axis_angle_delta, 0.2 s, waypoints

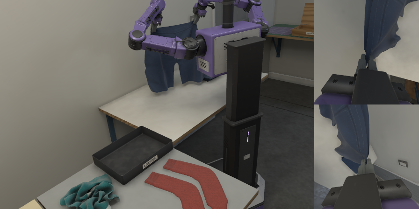R 507 -54 496, 57 8 -82, 82 0 57, 4. L 508 273 495, 57 0 -82, -82 0 -57, 11. Base. Camera -1249 964 900, 83 -31 -46, -40 -91 -10

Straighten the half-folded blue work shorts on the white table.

right position: 0.0 0.0 0.0; rotation: 0.01 -0.96 -0.27 0.1; gripper: 0.0
left position: 0.0 0.0 0.0; gripper: 0.0
